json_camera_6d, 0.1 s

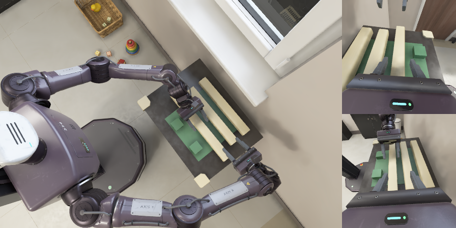R 258 135 1051, -50 -57 66, 79 -60 9, 62. L 133 45 1138, 51 72 48, -78 61 -10, 62. Base. Camera 1193, 0 -16 -99
{"right": {"position": [0.258, 0.135, 1.051], "rotation": [-0.345, -0.566, -0.749, 0.795, -0.600, 0.088], "gripper": 0.062}, "left": {"position": [0.133, 0.045, 1.138], "rotation": [0.363, 0.323, -0.874, -0.783, 0.614, -0.098], "gripper": 0.062}, "base": [0.000, 0.000, 0.000]}

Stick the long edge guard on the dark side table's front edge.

{"right": {"position": [0.258, 0.135, 1.051], "rotation": [-0.345, -0.566, -0.749, 0.795, -0.601, 0.087], "gripper": 0.062}, "left": {"position": [0.134, 0.047, 1.150], "rotation": [0.363, 0.323, -0.874, -0.782, 0.616, -0.097], "gripper": 0.062}, "base": [0.000, 0.000, 0.000]}
